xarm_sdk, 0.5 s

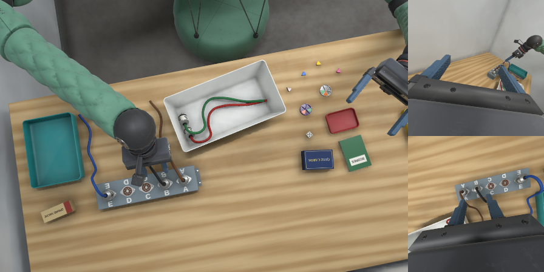R 766 -518 208, 41 -7 -91, -15 -99 0, 45. L 824 14 345, 51 -86 -7, -86 -51 3, 110. Camera 821 -399 1105, -11 4 -99, 34 94 0
right.set_servo_cartesian([766.4, -517.6, 207.7, 179.8, -24.3, -8.7])
right.set_gripper_position(351)
left.set_servo_cartesian([823.9, 13.7, 345.1, 157.7, -85.5, -36.8])
left.set_gripper_position(850)

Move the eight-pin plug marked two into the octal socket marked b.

right.set_servo_cartesian([764.0, -516.5, 211.5, 180.1, -25.0, -8.8])
left.set_servo_cartesian([825.5, 13.2, 343.7, 156.6, -85.5, -35.7])
